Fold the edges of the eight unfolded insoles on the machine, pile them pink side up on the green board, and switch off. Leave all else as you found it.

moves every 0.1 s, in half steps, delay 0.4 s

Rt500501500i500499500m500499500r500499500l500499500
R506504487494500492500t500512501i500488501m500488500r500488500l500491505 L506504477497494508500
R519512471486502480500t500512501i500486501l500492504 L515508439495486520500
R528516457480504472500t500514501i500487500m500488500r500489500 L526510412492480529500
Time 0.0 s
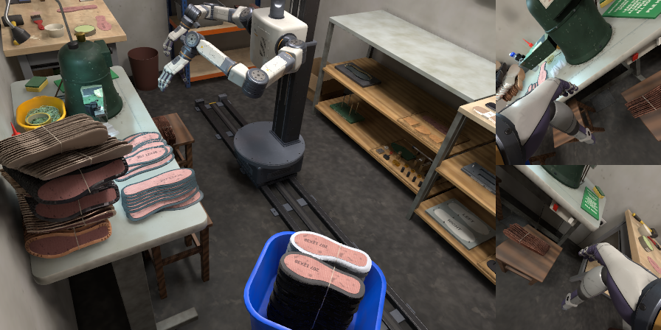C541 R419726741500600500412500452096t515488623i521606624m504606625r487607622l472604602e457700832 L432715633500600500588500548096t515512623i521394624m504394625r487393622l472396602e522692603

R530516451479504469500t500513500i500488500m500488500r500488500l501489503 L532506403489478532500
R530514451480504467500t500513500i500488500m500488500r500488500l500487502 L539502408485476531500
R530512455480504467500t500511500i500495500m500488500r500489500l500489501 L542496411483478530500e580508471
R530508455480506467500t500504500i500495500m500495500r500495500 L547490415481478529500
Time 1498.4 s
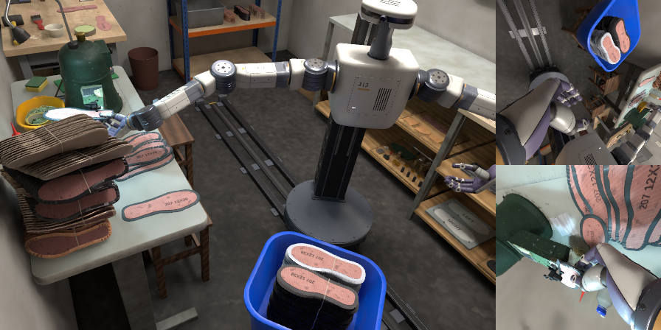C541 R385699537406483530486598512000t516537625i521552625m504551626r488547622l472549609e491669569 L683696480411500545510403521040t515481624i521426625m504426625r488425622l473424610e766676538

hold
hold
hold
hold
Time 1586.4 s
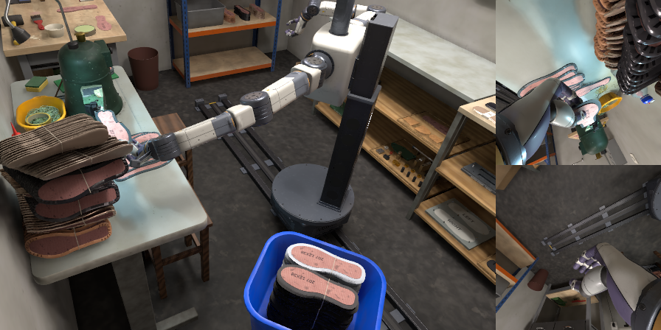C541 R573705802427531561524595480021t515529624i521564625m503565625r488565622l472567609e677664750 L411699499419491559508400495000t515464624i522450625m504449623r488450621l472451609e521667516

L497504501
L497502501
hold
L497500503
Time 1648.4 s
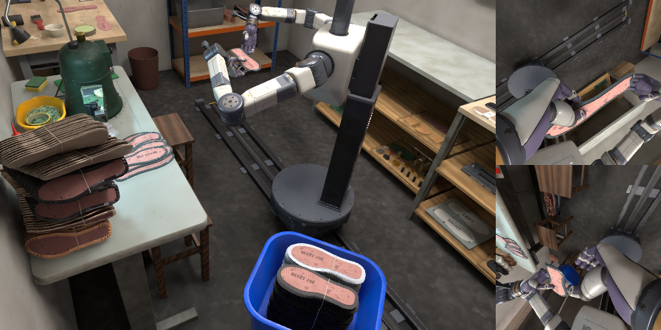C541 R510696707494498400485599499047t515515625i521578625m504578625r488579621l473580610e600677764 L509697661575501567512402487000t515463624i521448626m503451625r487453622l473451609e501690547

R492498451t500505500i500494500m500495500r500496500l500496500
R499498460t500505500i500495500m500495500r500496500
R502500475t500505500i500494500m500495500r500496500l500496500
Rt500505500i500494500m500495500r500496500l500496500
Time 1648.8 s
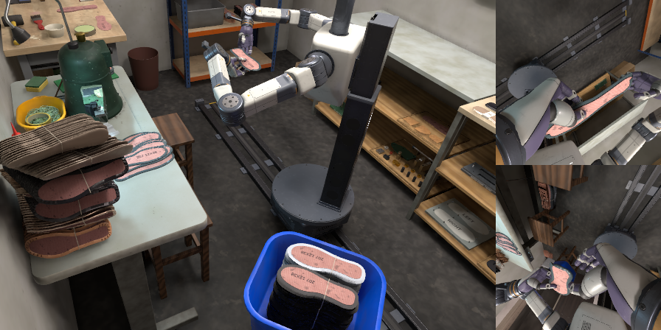C541 R506696699503499400492600499037t515522625i521574626m504573625r488574621l473577610e590677760 L509697661575500567512402487000t515463624i521448626m503451625r487453622l473451609e501690547

Rt500505500i500494500m500495500r500496500l500496500
R500500500t500505500i500494500m500495500r500496500l500495500
Rt500505500i500494500m500495500r500496500l500495500
Rt500505500i500494500m500495500r500496500l500495500
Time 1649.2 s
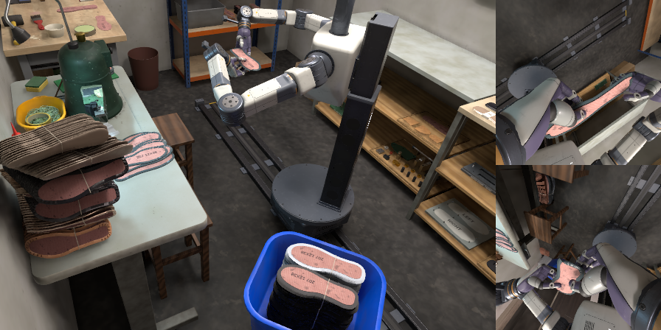C541 R506696690506500400493600500022t515528625i521565626m504566625r488568621l473572610e586677758 L509697661575501567512402487000t515463624i521448626m503451625r487453622l473451609e501690547

Rt500505500i500493500m500495500r499496500l500494500
Rt500505500i500493500m500494500r499496500l500494500
Rt500505499m500494499r500496500l500494500
Rt500503499m500499500r500491500l500490500
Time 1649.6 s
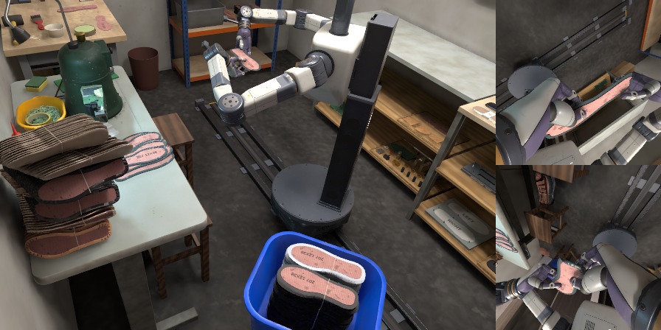C541 R506696690506500400493600500011t515534625i521559626m504560626r488564621l473567610e586677758 L509697661575501567512402487000t515463624i521448626m503451625r487453622l473451609e501690547

Rt500509497i500495498m500500499r500489500l500490500
Rt501515495i500493497m500499499r500491500
Rt502516494i499492497m500498498
Ri499493497
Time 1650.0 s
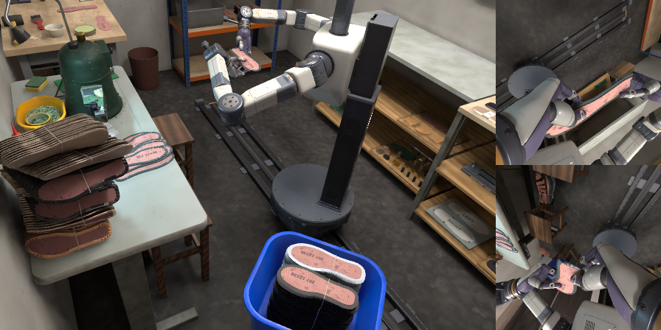C541 R506696690506500400493600500001t515537625i521553626m504553625r487558621l472558610e586677758 L509697661575501567512402487000t515463625i521448626m503451625r487453622l473451609e501690547

hold
hold
hold
hold
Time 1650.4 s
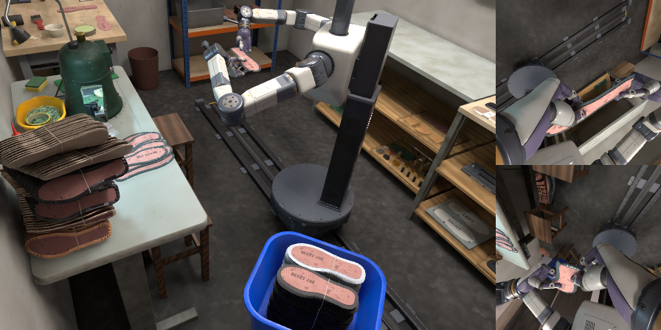C541 R506696690506500400493600500000t515538625i521551626m504553624r487548621l472549610e586677758 L509697661575501567513402487000t515463625i521449625m503450625r487453622l473451609e501690547

Lt499483494i499509497m501504498r501503499
Lt499489497i499506498m501503499r501502499
Lt500497499i500502499m500501499r500501500
Lt500501500i500498500m500499500r500498500l500498500
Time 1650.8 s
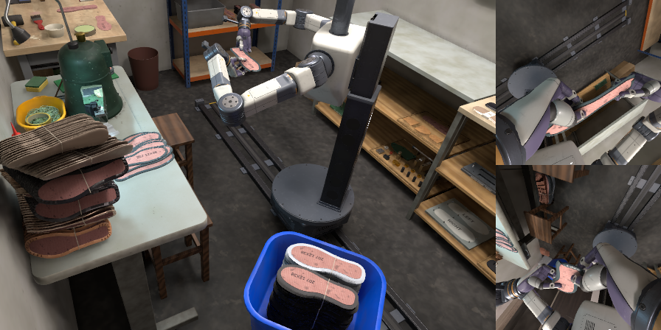C541 R506696690506500400493600500000t515538625i521551626m504553624r487548621l472549610e586677758 L509697661575501567513402487000t515463625i521449625m503450625r487453622l473451609e501690547

Lt500503500i500496500m499496500r500496500l500496500
Lt500505499i500489501m500491499r500492500l500493500
Lt500519499i500482500m500481500r500474500l500476500
Lt500515499i500486499m500479500r500480500
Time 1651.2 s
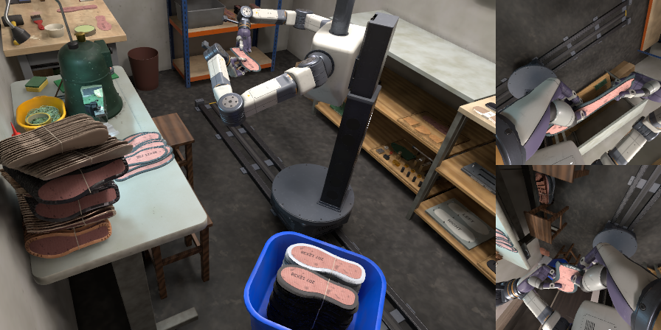C541 R506696690506500400493600500000t515538624i521551626m504554624r487548621l472549610e586677758 L509697661575501567513402487001t515465625i521448626m503450626r487452622l473451609e501690547

Lt500509500i500488499m501487500r501488499
Li500494500m501494500r501495499l500493499
Ll500497500
Lr500497500
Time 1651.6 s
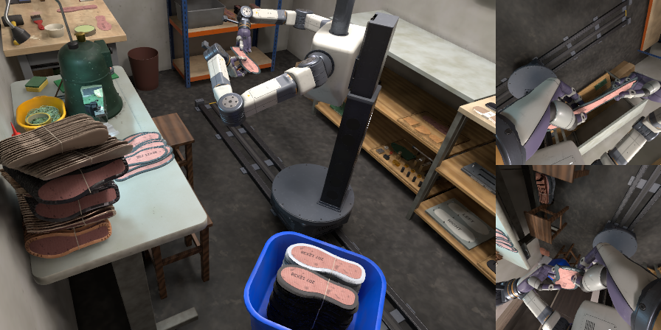C541 R506696690506500400493600500000t514538624i521550626m504554625r487548621l472549610e586677758 L509697661575501567512402487018t515472624i521438626m503440625r487441622l472441610e501690547

hold
hold
hold
Rt504515495i500495498 L494500494
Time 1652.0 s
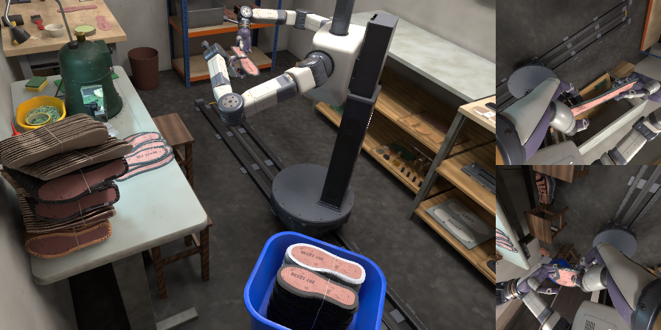C541 R506696690506500400493600500000t514538624i521550625m504554625r487548621l472549610e586677758 L509697661575501567512402487040t515481624i521426625m504426625r488426621l472424609e501690547

L476500479
L457500460e509488475
L450500449e511484468
L453500439
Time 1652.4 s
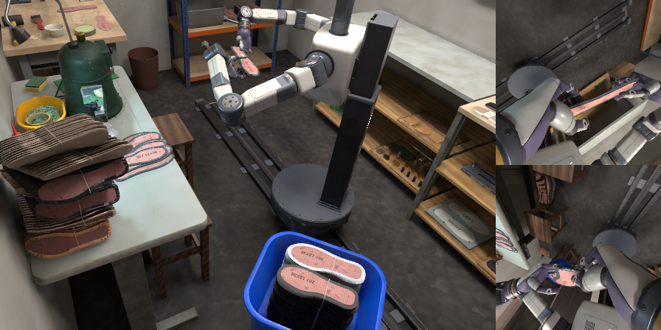C541 R506696690506500400493600500000t514538625i521550625m504554625r487548621l472549610e586677758 L509697661575501567512402487040t515481624i521426626m504426625r488425621l472424609e501690547

L461500429
L468500417
L474500404
L477500397
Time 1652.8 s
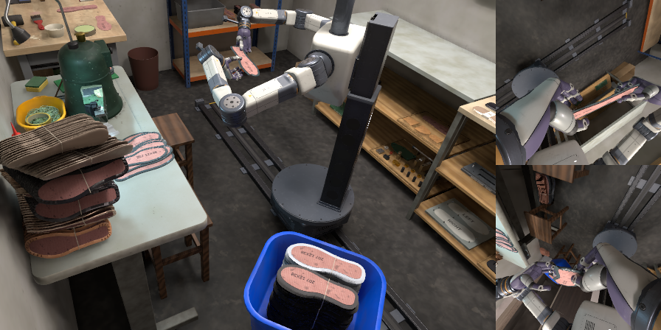C541 R505696690506500400493600500000t514537625i521550625m504554625r487548621l472549610e586677758 L501697653574501567512402487040t515481624i521426626m504426625r488425621l472424609e503688541

Rt505516495m500496499 L479500397
L481500409
L489500445
hold
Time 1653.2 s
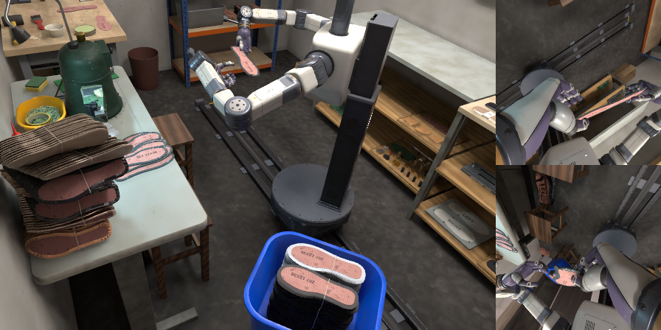C541 R506696690506500400493600500000t514537625i521550625m504554625r487548621l472549610e586677758 L495697635574501567513402487040t515481624i521426626m504426625r488425621l472424609e510684530

hold
hold
hold
hold
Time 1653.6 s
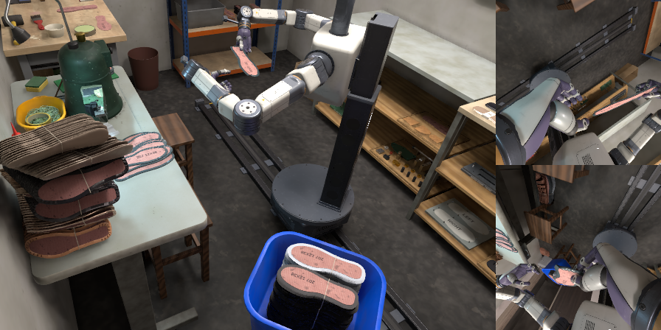C541 R506696690506500400493600500000t515537625i521550625m504554625r487548621l472549610e586677758 L492697620574500567513402487040t515481624i521426626m504426625r488425621l472424609e515681523

hold
B500500503
B499500508
B499501514
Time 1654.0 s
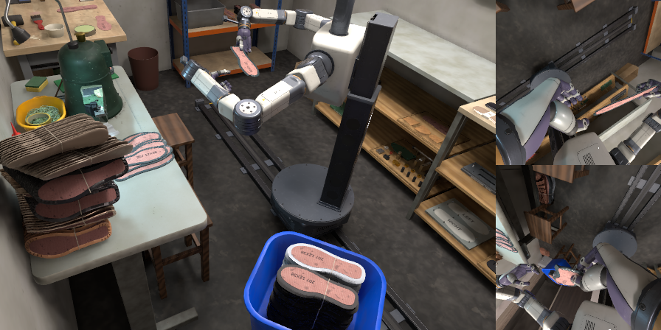C541 R506696690506500400493600500000t515537625i521550625m504554625r487548621l472549610e586677758 L492697621575501567512402487040t515481624i521426626m504426625r488425621l472424609e515681523

B499501520
B498501526
B498502531
B498502536
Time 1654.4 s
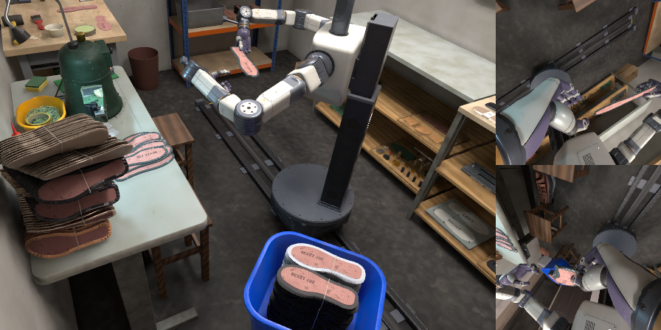C541 R505696689507500400493600500000t515537625i521550625m504554625r487548621l472549610e584677758 L492697620574501567513402487040t515481624i521426626m504426625r488425621l472424609e516681522

B497502541
B496503546
B496504551
B496505555
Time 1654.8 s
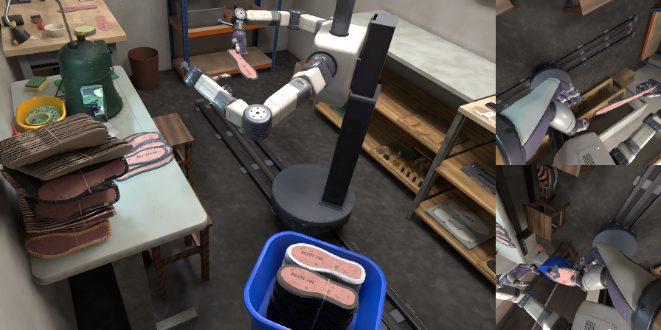C541 R500696679516500401493600499000t515537625i521550625m504554625r487548621l472549610e572677753 L493697608568501573514402488040t515481624i521426626m504426625r488425621l472424609e528681512

B496505560
B495505564
B495506568
B495508571
